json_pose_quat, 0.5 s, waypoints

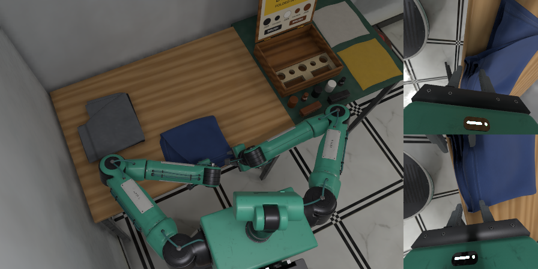R 422 -94 35, 39 22 -89, 90 9 42, 42. L 407 35 36, 42 -8 -90, 90 10 42, 42. Base. Camera -61 256 1559, 38 -15 -91, -32 -95 3
{"right": {"position": [0.422, -0.094, 0.035], "rotation": [0.079, 0.638, 0.735, 0.216], "gripper": 0.042}, "left": {"position": [0.407, 0.035, 0.036], "rotation": [0.187, 0.660, 0.718, 0.118], "gripper": 0.042}, "base": [0.000, 0.000, 0.000]}

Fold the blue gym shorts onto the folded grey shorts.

{"right": {"position": [0.396, -0.097, 0.034], "rotation": [0.022, 0.653, 0.741, 0.154]}, "left": {"position": [0.379, 0.032, 0.036], "rotation": [0.131, 0.665, 0.733, 0.054]}}
